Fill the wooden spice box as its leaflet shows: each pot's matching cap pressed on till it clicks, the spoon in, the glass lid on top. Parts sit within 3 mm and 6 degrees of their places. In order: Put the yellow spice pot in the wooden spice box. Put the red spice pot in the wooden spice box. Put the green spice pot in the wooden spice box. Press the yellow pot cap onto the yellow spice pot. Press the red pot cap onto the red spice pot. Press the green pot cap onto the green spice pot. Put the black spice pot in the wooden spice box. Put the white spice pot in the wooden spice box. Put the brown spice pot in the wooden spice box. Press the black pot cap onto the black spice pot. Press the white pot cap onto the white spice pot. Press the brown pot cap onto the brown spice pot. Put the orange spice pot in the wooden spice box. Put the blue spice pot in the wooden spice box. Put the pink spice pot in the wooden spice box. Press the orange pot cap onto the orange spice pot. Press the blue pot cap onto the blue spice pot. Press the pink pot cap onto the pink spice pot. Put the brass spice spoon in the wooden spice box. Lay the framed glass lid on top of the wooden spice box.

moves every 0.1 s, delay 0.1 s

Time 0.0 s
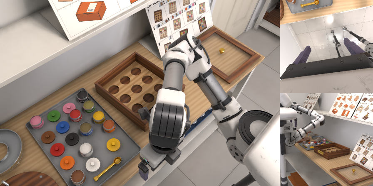C555 R512667308500600501570500571110e535640389

hold
B501503500
B505509501
B511518503
B516527505
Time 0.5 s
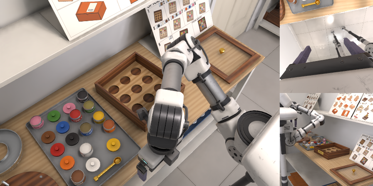C555 R509667307499600501570500571110e531640388

B519533505
B521537506
B521538506
B520536506
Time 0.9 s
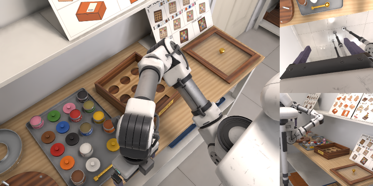C555 R492667300500600501569500572110e513640381

B518532505
B515526504
B510517502
B505508501
